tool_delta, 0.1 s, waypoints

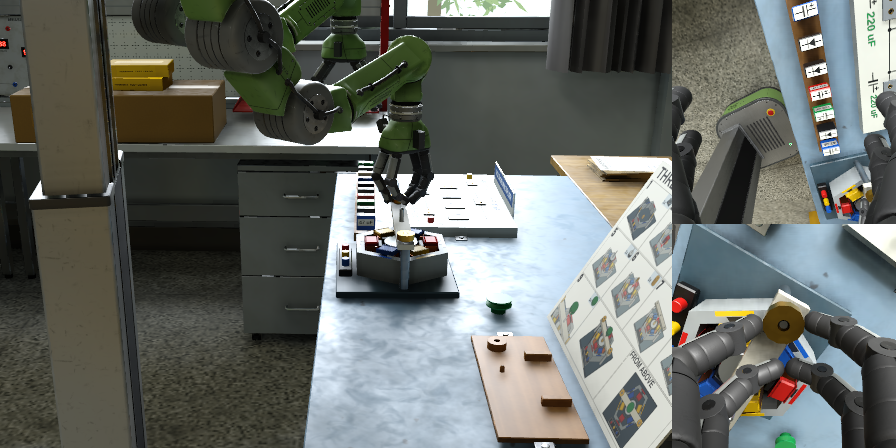R 127 455 1464, 0 100 0, 87 0 50, 28, tips 18 -22 147, 18 22 147, -18 8 143, -18 -8 143. L 17 333 1773, 0 100 0, 95 0 -32, 126, tips 18 74 147, 18 -74 147, -18 -74 147, -18 74 147. Base. Camera 574, 0 33 94, 100 0 0

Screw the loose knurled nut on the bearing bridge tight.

R501504500500500479507t500496500i500505500m500507501r500493501 L499501500500500500500 B500499500
